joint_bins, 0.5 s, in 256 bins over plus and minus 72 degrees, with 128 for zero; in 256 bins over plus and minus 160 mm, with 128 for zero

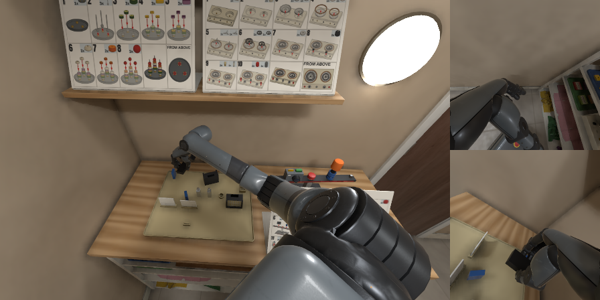R joints 27 31 -16 81 48 -64 -18, 663 -253 1056, 0 0 -100, 83 56 0, 26, tips 17 25 123, 25 68 125, 6 67 125, -13 42 56. L joints -28 6 9 74 61 -34 19, 245 303 725, 26 -76 -60, -49 -64 59, 96, tips 17 13 122, 29 -106 123, 6 -107 125, -18 -107 121. Torso joints 893. Base. Head -40 42. Camera 114 -55 1655, 57 -48 -67, -64 -77 0

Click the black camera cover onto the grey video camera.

94 138 146 166 114 122 156 30 128 128 128 128 128 128 128 128 128 128 128 128 128 128 128 128 128 128 128 255 128 128 128 128 128 128 128 128 128 128 128 128 128 128 128 128 128 128
